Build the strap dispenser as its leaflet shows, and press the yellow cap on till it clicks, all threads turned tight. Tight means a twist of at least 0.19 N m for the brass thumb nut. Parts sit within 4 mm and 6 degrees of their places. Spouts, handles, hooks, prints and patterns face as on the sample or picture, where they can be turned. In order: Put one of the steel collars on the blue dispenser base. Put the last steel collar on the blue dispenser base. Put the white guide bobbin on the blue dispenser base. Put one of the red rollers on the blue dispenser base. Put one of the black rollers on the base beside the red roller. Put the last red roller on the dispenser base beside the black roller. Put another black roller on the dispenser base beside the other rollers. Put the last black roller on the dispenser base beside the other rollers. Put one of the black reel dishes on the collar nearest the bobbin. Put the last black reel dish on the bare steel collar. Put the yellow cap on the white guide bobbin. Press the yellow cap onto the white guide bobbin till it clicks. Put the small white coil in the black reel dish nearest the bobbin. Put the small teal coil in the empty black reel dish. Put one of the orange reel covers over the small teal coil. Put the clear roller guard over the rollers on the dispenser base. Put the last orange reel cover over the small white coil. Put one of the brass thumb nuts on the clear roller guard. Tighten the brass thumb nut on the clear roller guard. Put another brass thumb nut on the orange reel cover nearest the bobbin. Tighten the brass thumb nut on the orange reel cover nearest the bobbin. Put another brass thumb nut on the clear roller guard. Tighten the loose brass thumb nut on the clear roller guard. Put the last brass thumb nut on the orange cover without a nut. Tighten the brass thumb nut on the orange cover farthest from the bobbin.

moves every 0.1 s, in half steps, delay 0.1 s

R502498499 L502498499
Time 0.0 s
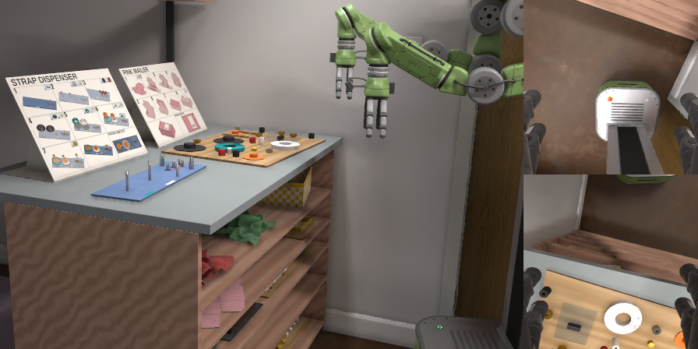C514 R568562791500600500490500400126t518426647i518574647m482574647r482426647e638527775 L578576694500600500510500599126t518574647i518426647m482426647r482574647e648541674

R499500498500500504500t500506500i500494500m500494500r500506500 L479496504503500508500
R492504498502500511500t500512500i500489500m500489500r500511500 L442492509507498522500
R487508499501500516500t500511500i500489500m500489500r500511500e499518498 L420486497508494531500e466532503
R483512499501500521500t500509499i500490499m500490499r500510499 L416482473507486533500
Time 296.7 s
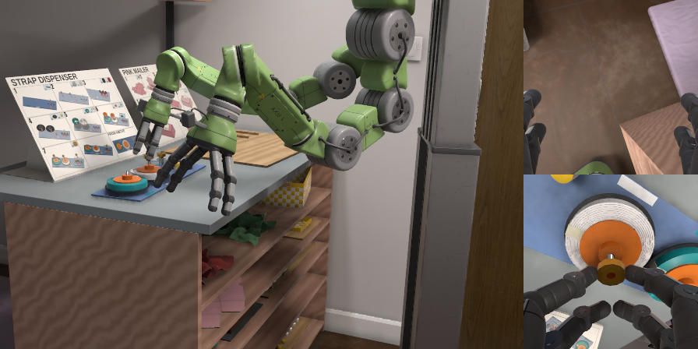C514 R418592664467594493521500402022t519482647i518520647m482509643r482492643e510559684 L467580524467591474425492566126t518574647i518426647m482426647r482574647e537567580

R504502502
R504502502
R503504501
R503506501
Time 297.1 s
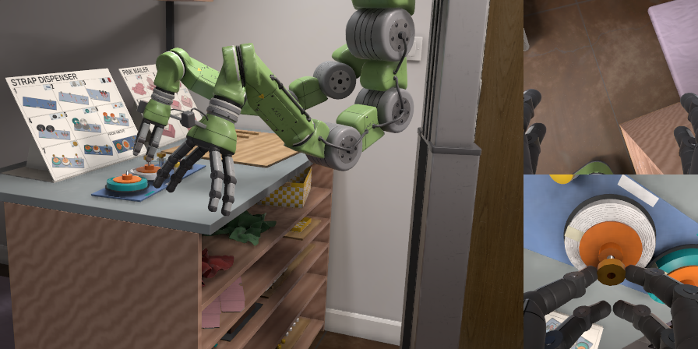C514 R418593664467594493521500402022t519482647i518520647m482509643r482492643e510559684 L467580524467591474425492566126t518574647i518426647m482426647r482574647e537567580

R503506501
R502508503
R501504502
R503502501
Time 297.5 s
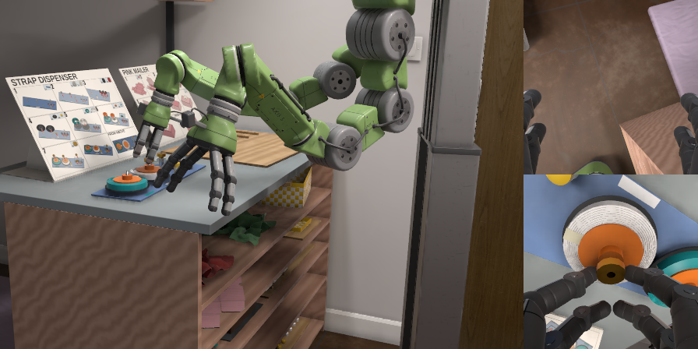C514 R417594664467594493521500402021t519482646i518519647m482509643r482492643e510560684 L467580524467591474425492566126t518574647i518426647m482426647r482574647e537567580

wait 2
Rt500507498i500491497m500499500r500501500
Rt500502499i500497499
Rt500499500i500501500m500501500r500499500
R503498501t500499500i500502500m500502500r500498500
R503498501t500499500i500502500m500503500r500497500
Rt500498500i500503500m500504500r500496500
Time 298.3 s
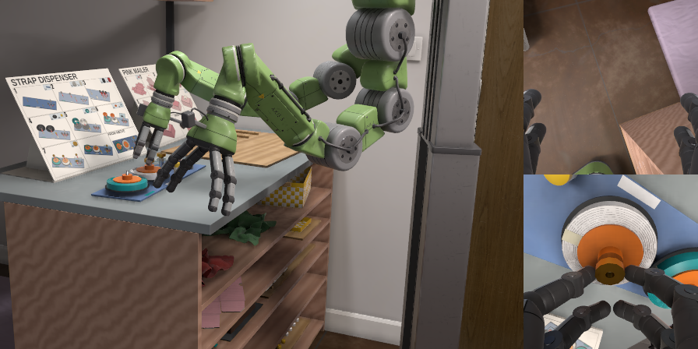C514 R418594664467594493521500402025t519479647i518521647m482511643r482491643e510560684 L467580524467591474425492566126t518574647i518426647m482426647r482574647e537567580

R503498501t500495499i500506500m500509501r500491501
Rt500492499i500507500m500513502r500486502
Rt500495500i500504500m500512503r500487503
Ri500502500m500508502r500490502
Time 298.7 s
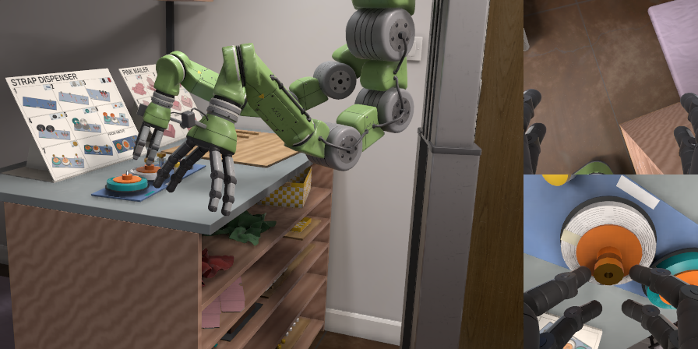C514 R418594664467594493521500402039t518472646i518527647m482522645r482479645e510560684 L467580524467591474425492566126t518574647i518426647m482426647r482574647e537567580

Rm500505501
R504498502501496494500r500497501
R505500504502492489500
R508500505504488483500
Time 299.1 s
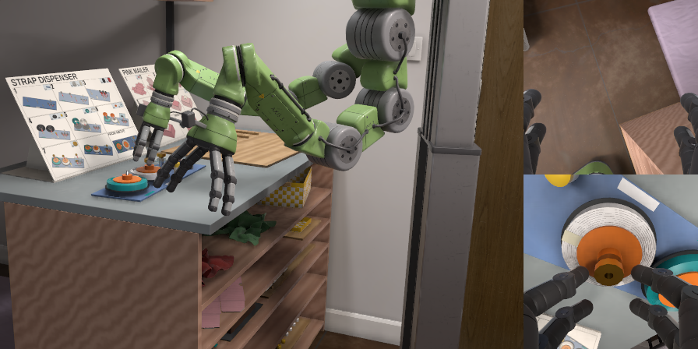C514 R418595664471595493524500403039t518472647i518527647m482527646r482473647e509558684 L467580524467591474425492566126t518574647i518426647m482426647r482574647e537567580

R510502505508484479500
R510502505510480475500
R509502504508480476500
R509500504508484479500
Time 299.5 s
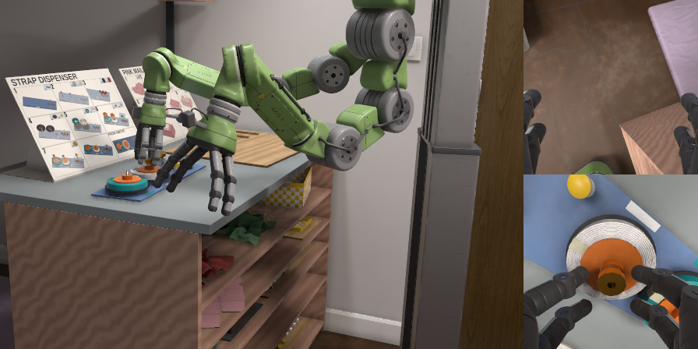C514 R420596665489599496538500407039t519472647i518527647m482527646r482473647e502548683 L467580524467591474425492566126t518574647i518426647m482426647r482574647e537567580

R511500502508488483500
R509498504507490488500
R507498503503486493500t500503500i500497500m500498501r500503500
R504498502501456497500t500508500i500492500m500493501r500509500
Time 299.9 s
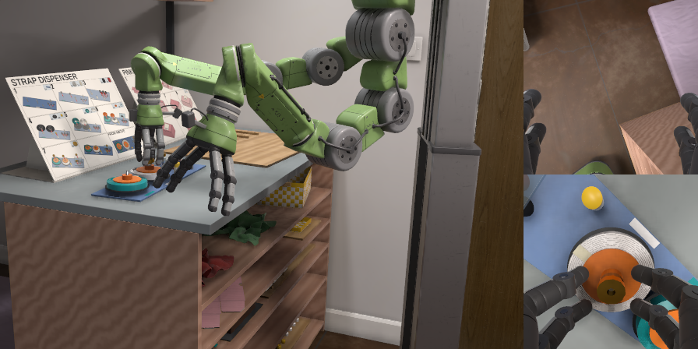C514 R422596665499600499547500411038t519473647i518527647m482527646r482473647e498540682 L467580524467591474425492566126t518574647i518426647m482426647r482574647e537567580

R502498503500422500500t500503500i500498500m500498500r500502500
R502498503500404500500t500505499i500493498m500493498r500507498
R504498502500400500500t500502500i500498500m500497500r500503500
R503496501500402500500t500505500i500496500m500496500r500504500
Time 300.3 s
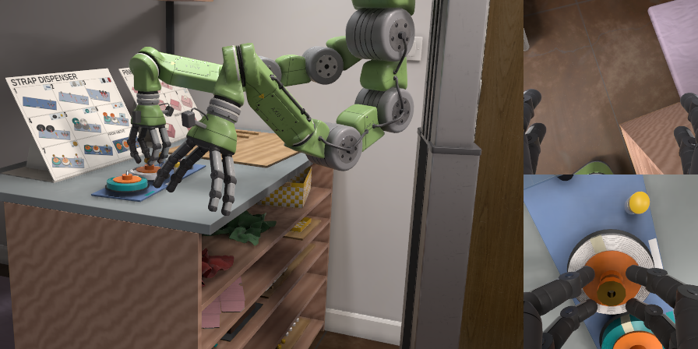C514 R422596665500600499591499459025t518479646i518520646m482521646r482480646e497538682 L467580524467591474425492566126t518574647i518426647m482426647r482574647e537567580

R504500502501402502500i500497501m500496501r500503501
R503498501499400503500t500501500i500499500m500499500r500501500
R504498502500402500500t500504499i500494498m500493498r500507498
R502498503500402500500t500501500i500498500m500498500r500501500
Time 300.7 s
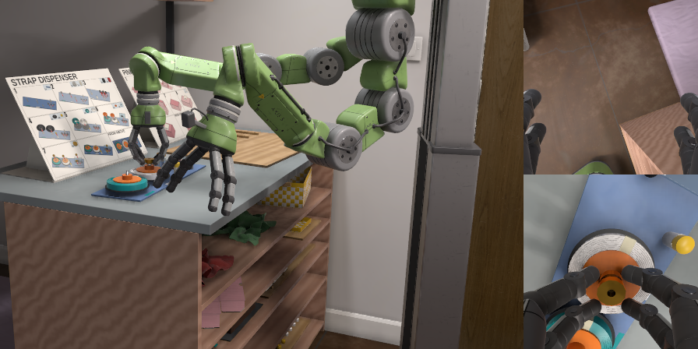C514 R422596665500600500595500532019t519483646i518517646m482517646r482483646e497535682 L467580524467591474425492566126t518574647i518426647m482426647r482574647e537567580

R504498502500400500500t500502499i500497499m500496499r500504499
R504498502500402500500t500499501i500501501m500501501r500498501
R503498501500402500500
R503498501498402501500m500502501e497492499
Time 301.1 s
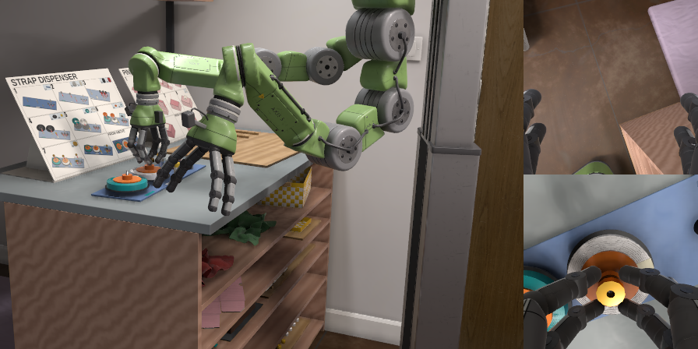C514 R422596665501600500547499588017t519483647i518516646m482515646r482484646e497532681 L467580524467591474425492566126t518574647i518426647m482426647r482574647e537567580

R504498502498400501500
R505498504500400500500e498494501
R504496502500402500500t500504500i500498500m500497500r500503500e498498501
R503498501500402500500t500506500i500495500m500495500r500505500
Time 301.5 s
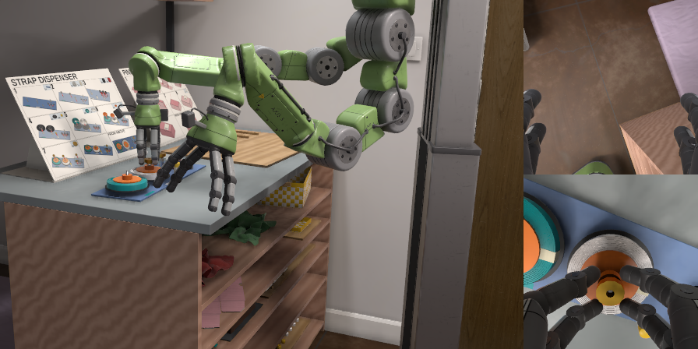C514 R422596665501600500474500597016t519484647i518516646m482516647r482484647e497532681 L467580524467591474425492566126t518574647i518426647m482426647r482574647e537567580

R504500502500408500500t500506500m500494500r500505500
R504498502500442500500t500506500i500495500m500494500r500505500
R504498502500488500500t500506500i500495500m500494500r500505500
R504498502500544500500t500506500i500495500m500494500r500505500
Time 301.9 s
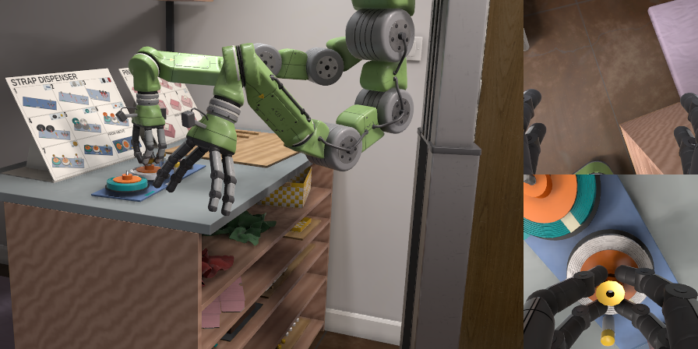C514 R422596665501600501437500577003t519492647i518511647m482510647r482490647e497530681 L467580524467591474425492566126t518574647i518426647m482426647r482574647e537567580

R504498502500588500500i500495500m500494499r500505500
R502498503498606501500i500495500r500505500
R502498503500608500500t500506498i500494498m500493497r500506498
R504498502500608500500t500508496i500492496m500489495r500509496
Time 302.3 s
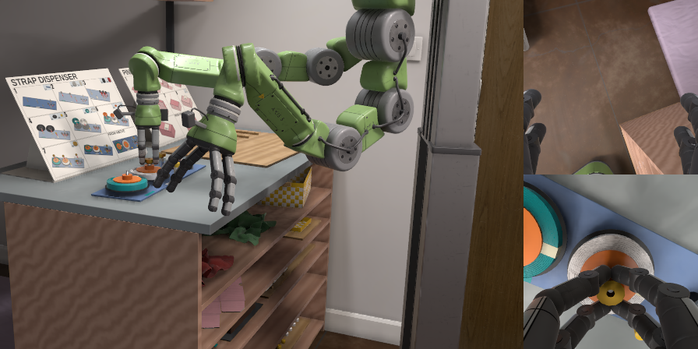C514 R422596665501600500504500600000t519494648i518507647m482507648r482493648e497533682 L467580524467591474425492566126t518574647i518426647m482426647r482574647e537567580

R503498501501608502500i500491496m500488495r500510495
R501498502501608502500t500508496i500490495m500487495r500511495
R502498503500608500500t500510495i500487494m500485493r500513494
R502498503500610500500
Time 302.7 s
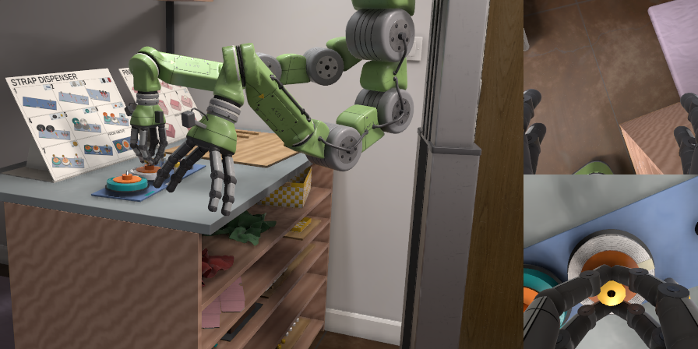C514 R422596665501600500576500565000t519495647i518507647m482506647r482494647e497537682 L467580524467591474425492566126t518574647i518426647m482426647r482574647e537567580

R502498503500610500500i500488494
R502498503500608500500
R504498502500608500500i500487494
R504498502500608500500m500485493
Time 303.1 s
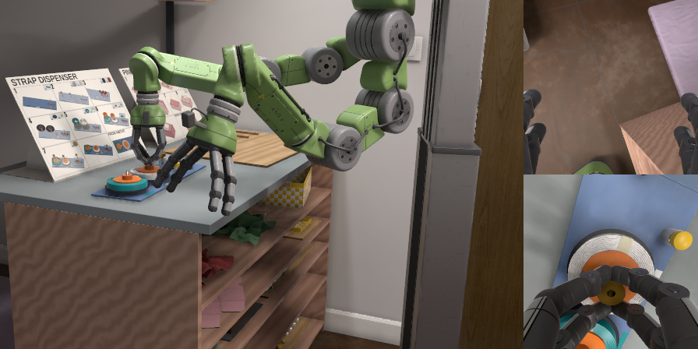C514 R422596665500600499599499487000t519495647i518507646m482506647r482494647e497539682 L467580524467591474425492566126t518574647i518426647m482426647r482574647e537567580

R504498502500608500500
R504498502500608500500
R502498503500608500500
R502498503500608500500
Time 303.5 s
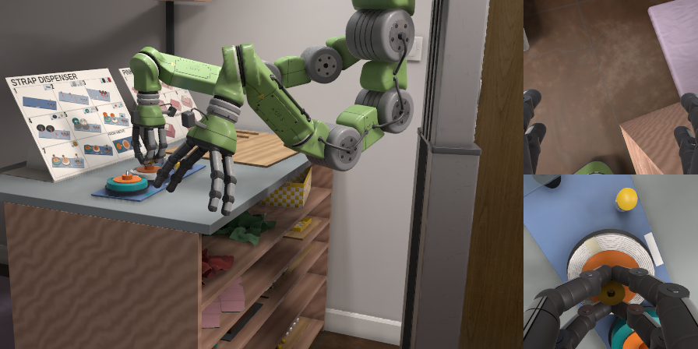C514 R422596665500600499558499419000t519495647i518507646m482506647r482494647e497541682 L467580524467591474425492566126t518574647i518426647m482426647r482574647e537567580

R504498502500608500500
R503498501500610500500
R503498501500610500500
R504498502500608500500
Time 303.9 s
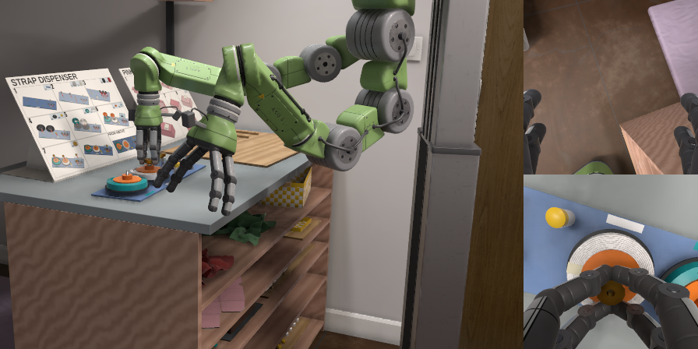C514 R422596665500600500480500402000t519495647i518507646m482506647r482494647e497542682 L467580524467591474425492566126t518574647i518426647m482426647r482574647e537567580

R502498503500608500500
R501498502500608500500
R504498502500610500500
R504498502500608500500t499509496i500488495m500489495r500510495
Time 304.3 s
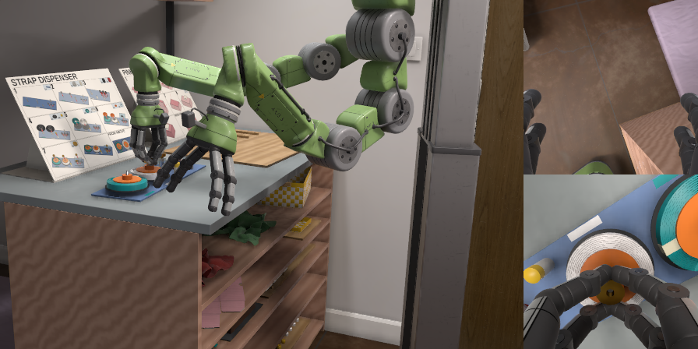C514 R422596665500600500414500449000t519495647i518507646m482503646r482497646e497542681 L467580524467591474425492566126t518574647i518426647m482426647r482574647e537567580

R504498502500604500500r500509495
R504498502501578502500t499504497i500493496m500495497r500504497
R503498501501548502500t499495499i500503499m500506499r500495500
R503498501500522500500t499489500i500509500m500513500r500488501
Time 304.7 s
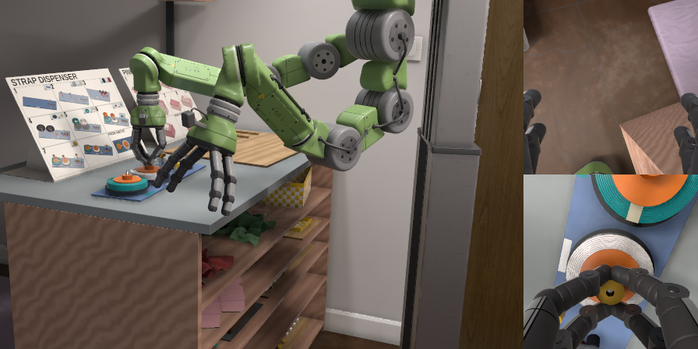C514 R422597665500600501400500505000t519494646i518507646m482504646r482496645e497543681 L467580524467591474425492566126t518574647i518426647m482426647r482574647e537567580

Rt499489500i500510501m500514501r500487501
Rt500492500i500509501m500511501r500488501
Rt500498500i500504501m500504501r500494501
Ri500501500r500499500
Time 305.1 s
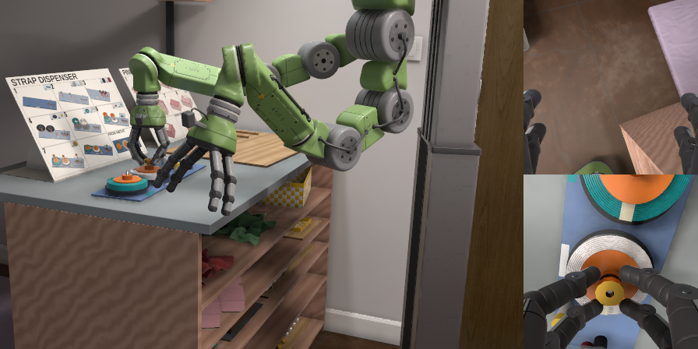C514 R422596665500600501400500508018t519483646i518517647m482517647r482482647e497542681 L467580524467591474425492566126t518574647i518426647m482426647r482574647e537567580

hold
R505498504498492501500m500499500
R505498504498480501500r500501500
R504498502498454501500
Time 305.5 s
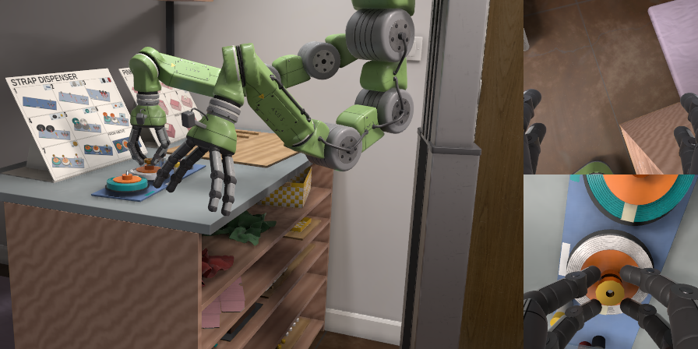C514 R422596665500600500400500501017t518483647i518517647m482517647r482483646e497543681 L467580524467591474425492566126t518574647i518426647m482426647r482574647e537567580

R504498502498418501500
R504498502500396500500
R504498502500392500500
R506498501500390500500
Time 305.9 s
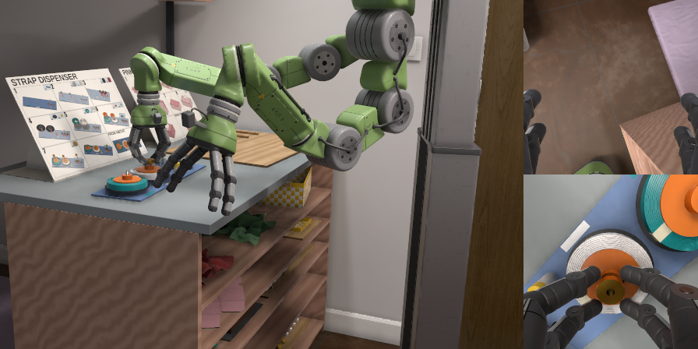C514 R422596665500600499424499435017t518483647i518517647m482516647r482483646e497543682 L467580524467591474425492566126t518574647i518426647m482426647r482574647e537567580

R504498502500390500500
R503498501500390500500
R503498501500392500500
R504498502500392500500
